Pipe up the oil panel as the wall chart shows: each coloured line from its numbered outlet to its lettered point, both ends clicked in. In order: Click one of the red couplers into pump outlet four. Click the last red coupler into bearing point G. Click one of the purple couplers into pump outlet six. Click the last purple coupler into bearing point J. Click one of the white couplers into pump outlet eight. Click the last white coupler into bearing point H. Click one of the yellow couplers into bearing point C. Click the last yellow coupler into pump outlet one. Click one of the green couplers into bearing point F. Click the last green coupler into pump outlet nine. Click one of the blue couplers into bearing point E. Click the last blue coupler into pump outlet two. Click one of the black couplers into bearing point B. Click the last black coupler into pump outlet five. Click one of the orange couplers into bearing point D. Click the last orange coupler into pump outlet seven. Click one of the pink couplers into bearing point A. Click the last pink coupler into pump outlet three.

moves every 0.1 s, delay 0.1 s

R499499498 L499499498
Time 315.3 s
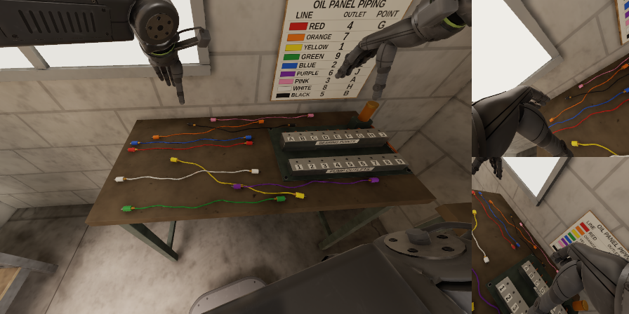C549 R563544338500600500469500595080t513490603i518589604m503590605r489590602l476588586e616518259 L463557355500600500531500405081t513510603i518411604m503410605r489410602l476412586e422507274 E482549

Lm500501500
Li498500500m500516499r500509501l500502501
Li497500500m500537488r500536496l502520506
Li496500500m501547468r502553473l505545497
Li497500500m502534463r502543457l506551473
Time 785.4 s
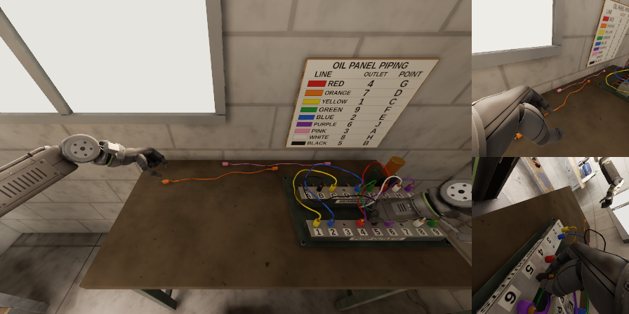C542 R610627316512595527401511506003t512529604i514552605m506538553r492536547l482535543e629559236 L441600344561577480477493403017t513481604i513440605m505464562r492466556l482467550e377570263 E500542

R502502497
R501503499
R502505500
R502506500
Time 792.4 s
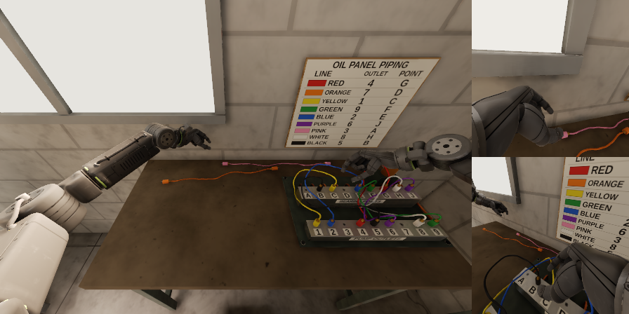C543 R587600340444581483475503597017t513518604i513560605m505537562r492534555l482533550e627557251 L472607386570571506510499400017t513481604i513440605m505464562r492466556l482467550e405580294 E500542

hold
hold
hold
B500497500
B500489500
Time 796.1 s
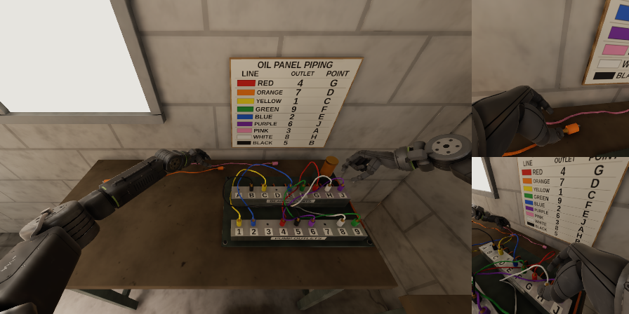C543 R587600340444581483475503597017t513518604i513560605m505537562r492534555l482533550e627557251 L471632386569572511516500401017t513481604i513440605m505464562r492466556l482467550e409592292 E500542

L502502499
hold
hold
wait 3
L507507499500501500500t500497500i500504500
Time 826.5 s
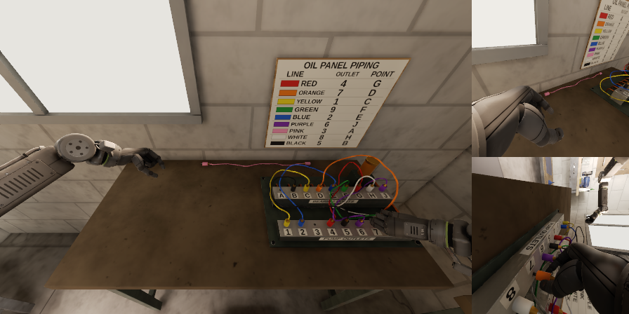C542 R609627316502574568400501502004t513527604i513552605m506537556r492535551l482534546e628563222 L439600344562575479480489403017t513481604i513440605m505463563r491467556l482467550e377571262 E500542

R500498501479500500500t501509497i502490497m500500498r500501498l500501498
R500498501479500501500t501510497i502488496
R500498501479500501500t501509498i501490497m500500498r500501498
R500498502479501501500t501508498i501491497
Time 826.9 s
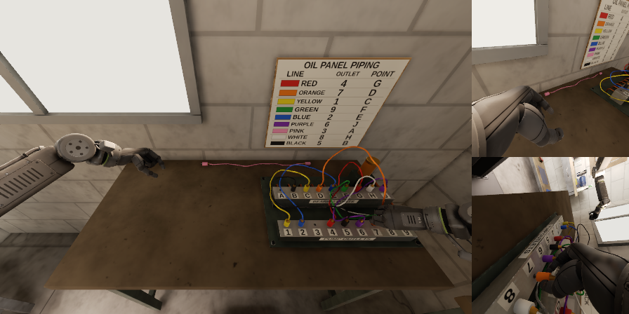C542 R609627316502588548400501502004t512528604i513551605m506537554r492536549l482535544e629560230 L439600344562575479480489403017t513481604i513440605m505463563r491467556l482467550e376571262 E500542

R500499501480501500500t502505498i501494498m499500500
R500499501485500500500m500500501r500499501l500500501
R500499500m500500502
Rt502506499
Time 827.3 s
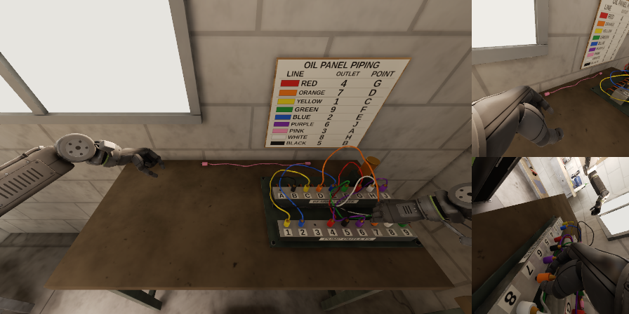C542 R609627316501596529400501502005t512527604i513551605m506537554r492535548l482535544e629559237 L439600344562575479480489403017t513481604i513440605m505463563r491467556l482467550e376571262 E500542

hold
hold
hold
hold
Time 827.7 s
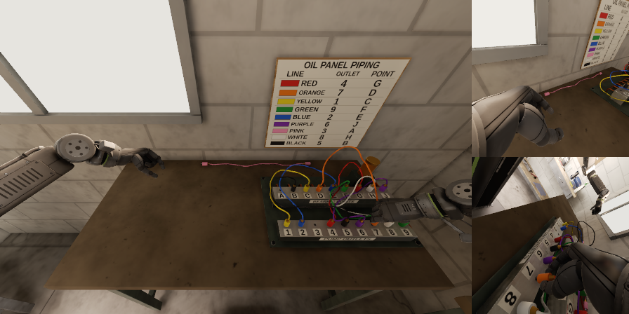C542 R609627316501596527400501502005t512527604i513551605m506537555r492535549l482535545e629559237 L439600344562575479480489403017t513481604i513440605m505463563r491467556l482467550e376571262 E500542

hold
hold
hold
hold
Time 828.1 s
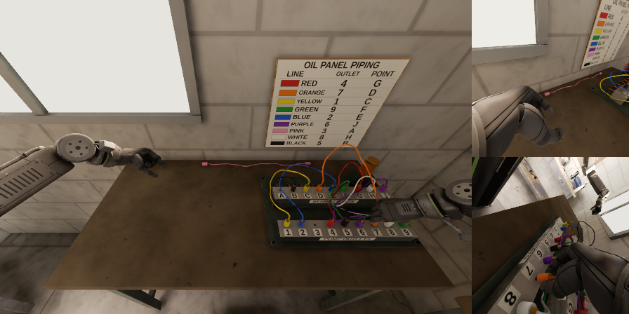C542 R609627316501596527400501502005t512527604i513551605m506537555r492535549l482535545e629559237 L439600344562575479480489403017t513481604i513440605m505463563r491467556l482467550e376571262 E500542

hold
hold
hold
hold
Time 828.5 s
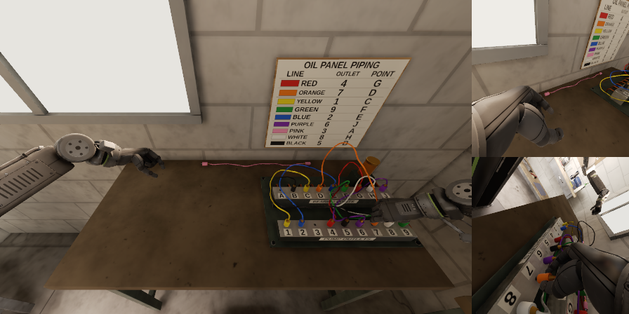C542 R609627316501596527400501502005t512527604i513551605m506537555r492535549l482535545e629559237 L439600344562575479480489403017t513481604i513440605m505463563r491467556l482467550e376571262 E500542

hold
hold
hold
hold
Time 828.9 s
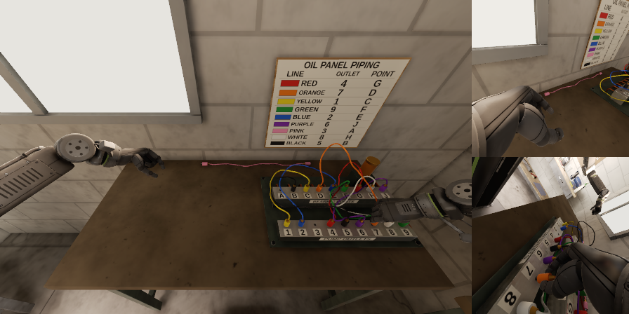C542 R609627316501596527400501502005t512527604i513551605m506537555r492535549l482535545e629559237 L439600344562575479480489403017t513481604i513440605m505463563r491467556l482467550e376571262 E500542

hold
hold
hold
hold
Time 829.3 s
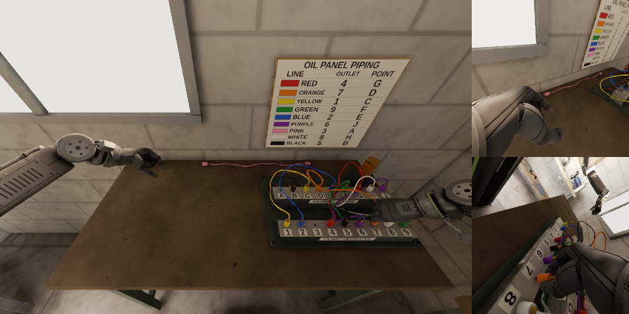C542 R609627316501596527400501502005t512527604i513551605m506537555r492535549l482535545e629559237 L439600344562575479480489403017t513481604i513440605m505463563r491467556l482467550e376571262 E500542

hold
hold
hold
hold
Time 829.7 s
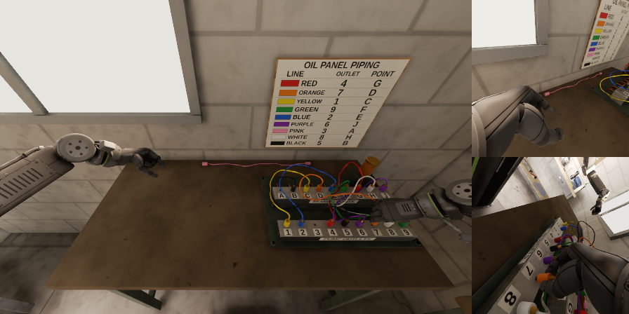C542 R609627316501596527400501502005t512527604i513551605m506537555r492535549l482535545e629559237 L439600344562575479480489403017t513481604i513440605m505463563r491467556l482467550e376571262 E500542

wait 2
R499500498500500499500t502510497i501491497
R499501498i501490497m500500499r500501499l500500499
R499502498m500500498
R500503499t502510497
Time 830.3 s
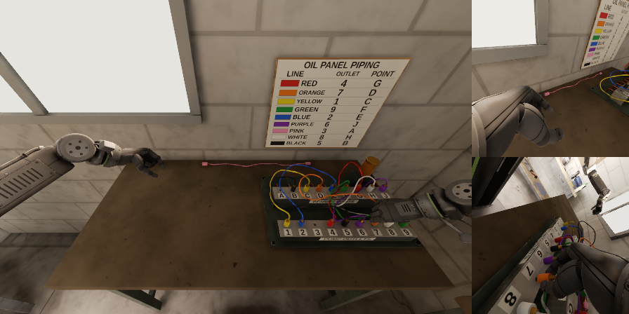C542 R609627316502596528400502502004t511527604i513551605m506537555r492536548l482535544e629559237 L439600344562575479480489403017t513481604i513440605m505463563r491467556l482467550e376571262 E500542

R501505499t502512496i502488496m500501498r499500499l500500499
R502506499t503515495i503486495
R502506498t503516495i503484494
Rt503518494i503482493
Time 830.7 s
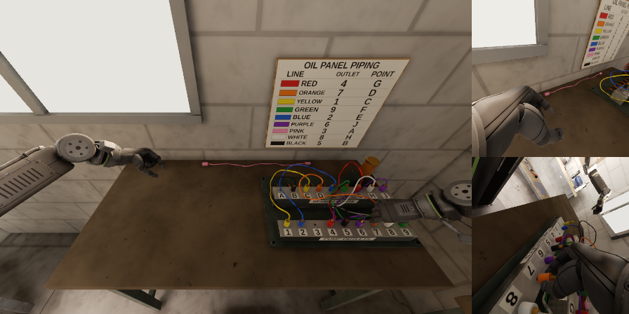C542 R609628316502596528400502502004t511528604i514550605m506538553r491536547l482535543e629559237 L439600344562575479480489403017t513481604i513440605m505463563r491467556l482467550e377571262 E500542

R501505498t504520493i503480492
Rt504521492i502479491
hold
hold
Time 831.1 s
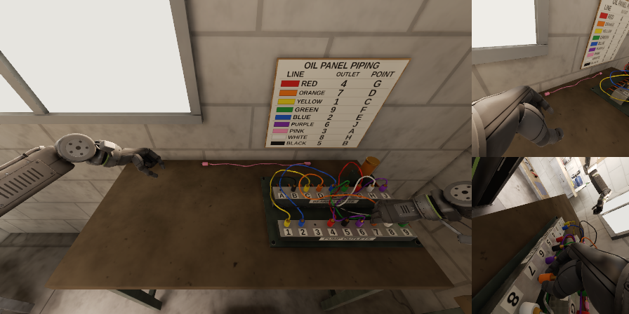C542 R609628316502596528400502502003t509528604i516549605m506538553r491536547l482535543e629559238 L439600344562575479480489403017t513481604i513440605m505463563r491467556l482467550e377571262 E500542

hold
hold
L501499499
hold
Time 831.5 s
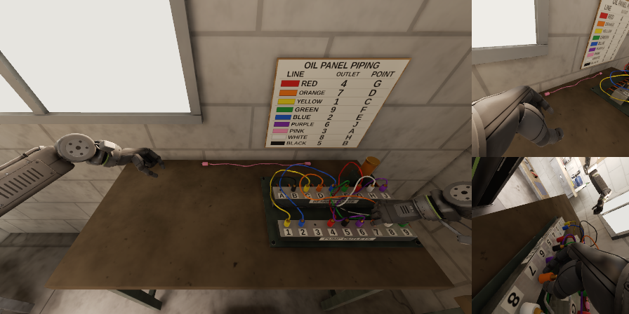C542 R609629316502596528400502502001t507529603i518548605m506538553r491536547l482535543e629559238 L439600344562575479480489403017t513481604i513440605m505463563r491467556l482467550e377571262 E500542

R502503499t508525490i500477488
R502504499t509526489i500476487
R503506499t509526488i501475486
R503506500t510527488
R503507500
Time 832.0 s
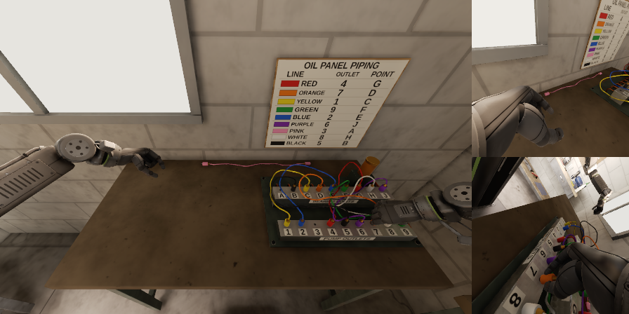C542 R609629316502596527400501502001t505529603i515548605m506538553r491536547l481535543e630559238 L439600344562575479480489403017t513481604i513440605m505463563r491467556l482467550e377571263 E500542

hold
hold
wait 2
R505509500t513531485i505471483
R506511499t513536480i506467478
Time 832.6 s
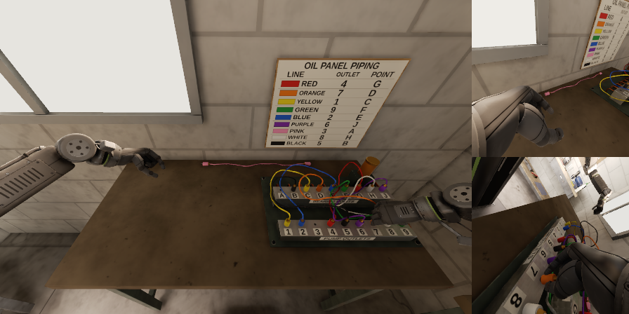C542 R610629316502596528400501502001t504530603i515548605m506538553r491536547l481535543e630559238 L439600345562575479480489403017t513481604i513440605m505463563r491467556l482467550e377571263 E500542

R507514499i507466477
R508515499t515536480
R508514500t516534481i507465476
R507511502
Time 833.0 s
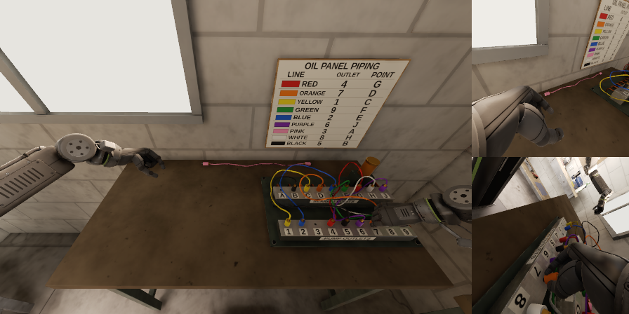C542 R611631315502596528400501502000t502535601i515543603m506538553r491536547l481535543e630560239 L439600345562575479480489403017t513481604i513440605m505463563r491467556l482467550e378571263 E500542

Ri502491494r500500499
Rt511525484i499503506
Rt510524485i499503505
Ri500499500
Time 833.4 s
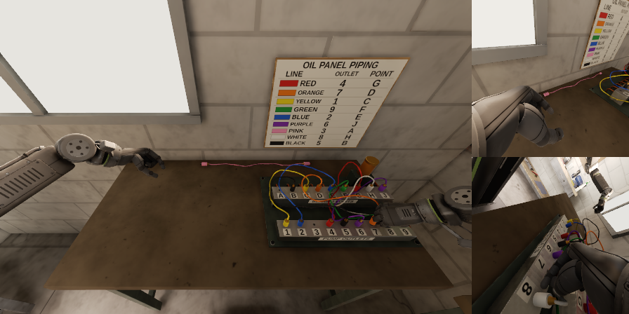C542 R612632316502596529400501503000t507541599i519520590m506538553r491536547l481535543e629559238 L438600344562576479480489403017t513481604i513440605m505463563r491467556l482467550e376571262 E500542

Ri501497497
Rt509525484
Ri500499498
Ri500500499
Ri500500501
hold
Ri500499499
hold
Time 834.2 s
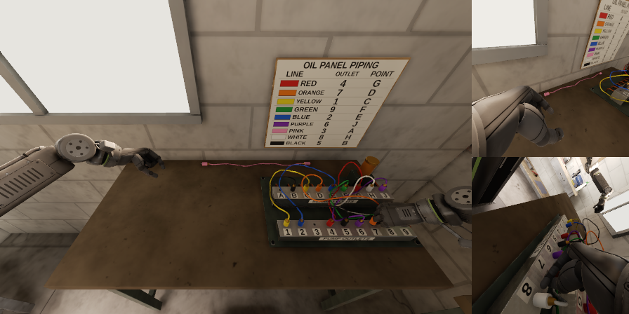C542 R612632316502596529400501503000t507541600i519519590m506538553r491536547l481535543e629559238 L439600344562576479480489403017t513481604i513440605m505463563r491467556l482467550e376571262 E500542

hold
hold
hold
Ri500499500
Ri500500501
Ri500499500
Ri500499498
hold
Ri500499499
Ri500500501
hold
Ri501499499
hold
hold
Ri500500499
hold
hold
Ri500500501
hold
Ri500499500
Ri500499498
hold
Ri500499499
Ri500500501
hold
Ri500499499
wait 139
R496505497
R497502496t508519489i499505504m500500501r500500501l500500501
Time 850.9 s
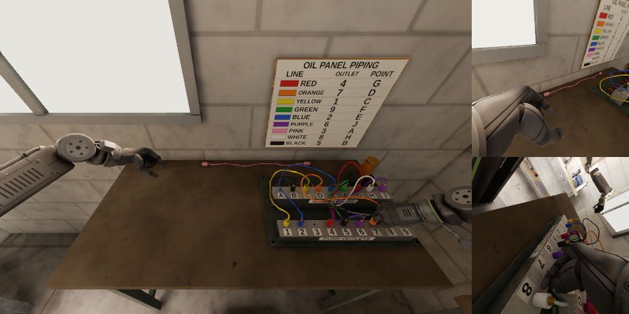C542 R612632316502596529400501503000t507541600i519519590m506538553r491536547l481535543e629559238 L439600344562576479480489403017t513481604i513440605m505463563r491467556l482467550e376571262 E500542

R499499495t506502498i497520511m500498503r500498503
R499497494t503485503i494533514m500497507r500499504l500499504
R500497495t501480504i495532511m500499507r500498506l501498506
Rt501480505m500500505r500499506
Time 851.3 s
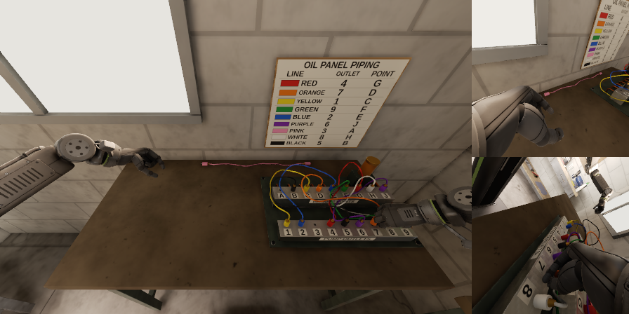C542 R612631314502596528400501502000t507539599i516535599m506535558r491535550l481534546e629559237 L439600344562575479480489403017t513481604i513440605m505463563r491467556l482467550e376571262 E500542

R500499498t506487503m499501503r500499506l501499504
Ri499507501r500500503
Rt503497500i500502500r500500501
Rt501499500m500500501r500500499l500501500
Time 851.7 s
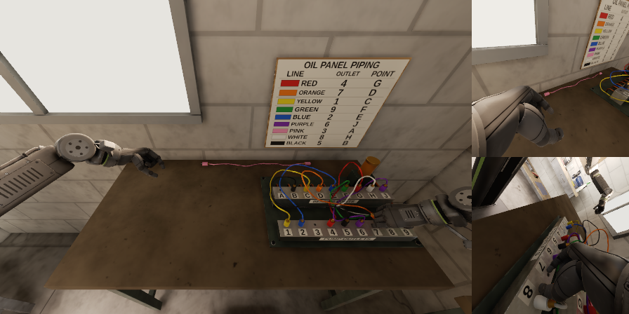C542 R612631314502596527400502502013t513521604i513557605m505536562r492534557l482532551e629559236 L439600344562575479480489403017t513481604i513440605m505463563r491467556l482467550e376571262 E500542

hold
Rl500500499
R500499499t500498500i500502500
R500495498
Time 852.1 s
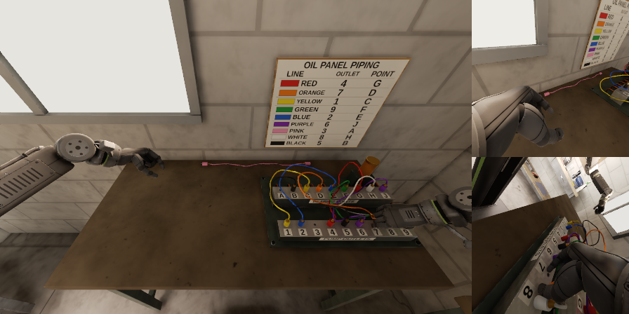C542 R612631314502596527400502502014t513520604i513558605m505536563r492533556l482533550e629559236 L439600344562575479480489403017t513481604i513440605m505463563r491467556l482467550e376571262 E500542

R500489496501500500500
R502482493
R504476491502500500500
R507472490503500500500
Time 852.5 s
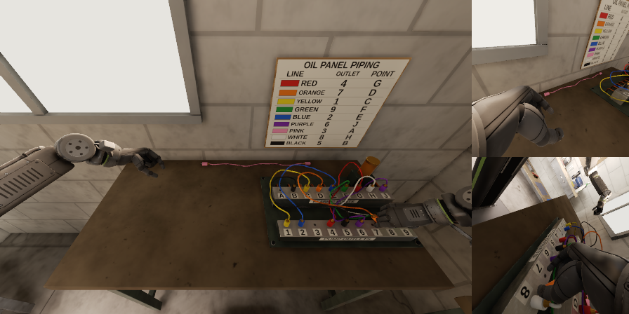C542 R613626312502596528400502502016t513519604i513559605m505536563r492533556l482533550e629559232 L439600344562575479480489403017t513481604i513440605m505463563r491467556l482467550e376571262 E500542

R510470488504500500500
R514469487505500500500e497505476
R516470487505500500500
R516473488505500500500
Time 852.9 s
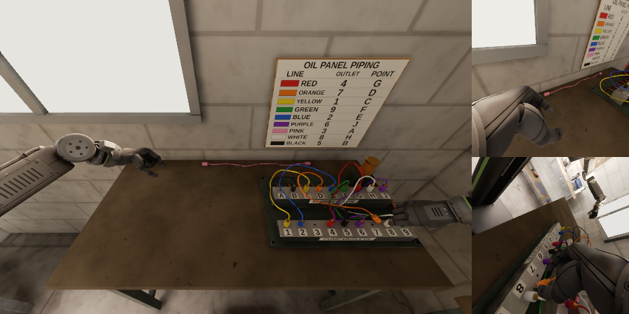C542 R617616308502594534400502502016t513519604i513559605m505536563r492533556l482533550e628560224 L439600344562575479480489403017t513481604i513440605m505463563r491467556l482467550e376571262 E500542

R514477490505500500500
R510485493
R505492496
hold
